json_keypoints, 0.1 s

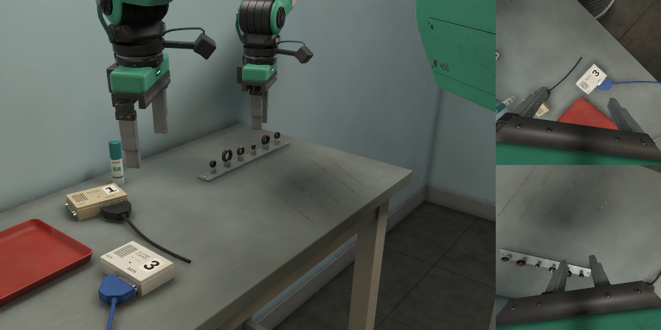R 330 -395 144, 0 1 -100, 49 87 1, 38. L 578 -137 214, -2 -7 -100, 42 90 -7, 110. Camera 631 625 499, -24 -89 -39, -97 26 1
{"right": {"points": [329.5, -395.6, 263.6, 315.5, -420.0, 143.4, 344.3, -369.2, 143.9]}, "left": {"points": [580.4, -129.4, 334.0, 605.2, -78.6, 209.8, 550.0, -196.0, 218.8]}}

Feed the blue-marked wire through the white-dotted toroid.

{"right": {"points": [323.9, -372.3, 247.6, 306.2, -394.0, 127.3, 342.6, -348.3, 127.9]}, "left": {"points": [557.1, -167.5, 333.7, 588.6, -124.0, 208.2, 516.7, -231.7, 220.2]}}
